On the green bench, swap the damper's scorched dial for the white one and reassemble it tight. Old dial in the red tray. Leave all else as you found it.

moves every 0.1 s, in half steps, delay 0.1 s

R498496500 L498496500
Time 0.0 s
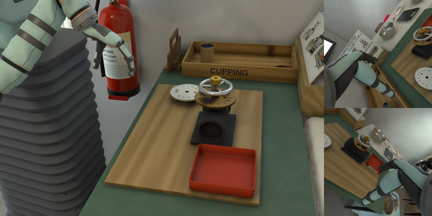C531 R466590454500600500593500463081t513490603i518589604m503590605e395591430 L524568532500600500407500537081t513510603i518411604m503410605e482572593

B501497500
R498498502 B505489500
B510478500
L497498490 B515467500
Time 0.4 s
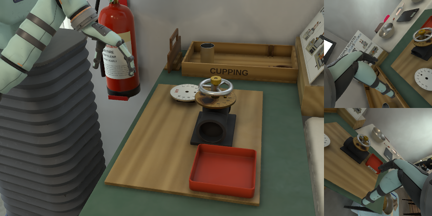C531 R466590452500600499593500463081t513490603i518589604m503590605e395590428 L524568530500600499407500537081t513510603i518411604m503410605e482572591

B519459500
B522452500
B524446500
B525443500
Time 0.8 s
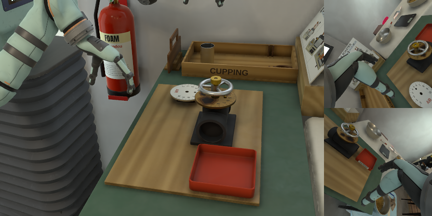C531 R468591426500600500593500462081t513490603i518589604m503590605e396591401 L525568504500600500407500537081t513510603i518411604m503410605e483572565

B526442500
B525444500
B523448500
B521452500
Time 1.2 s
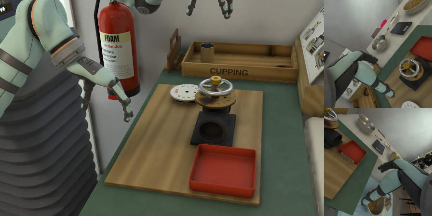C531 R468591401500600500593500463081t513490603i518589604m503590605e397591380 L526568479500600500407499537081t513510603i518411604m503410605e484572544

B518460500
B514469500
B509479500
B504490500
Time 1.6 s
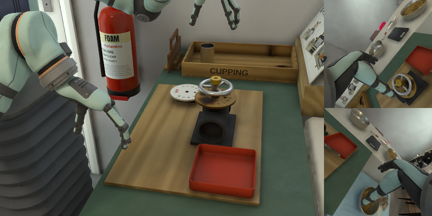C531 R469591382500600501593500463081t513490603i518589604m503590605e398591358 L527568460500600501407499537081t513510603i518411604m503410605e484572522

hold
hold
hold
hold
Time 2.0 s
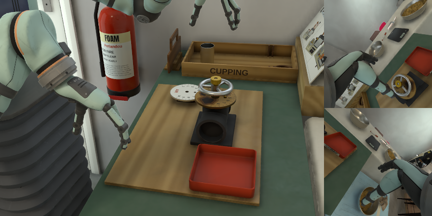C531 R469590383500600500593500463081t513490603i518589604m503590605e397591358 L526568461500600500407500537081t513510603i518411604m503410605e484572521

hold
R498498496
hold
hold
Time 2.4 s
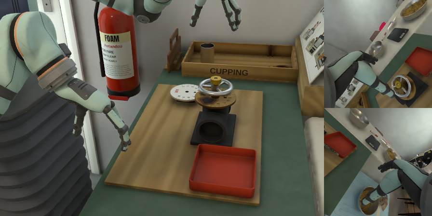C531 R469591382500600500593500463081t513490603i518589604m503590605e397590358 L527568460500600500407500537081t513510603i518411604m503410605e484572521

hold
Lt500502499i500498499
Lt500507497i500491496m500495498
Lt498514492i500485491m500487492
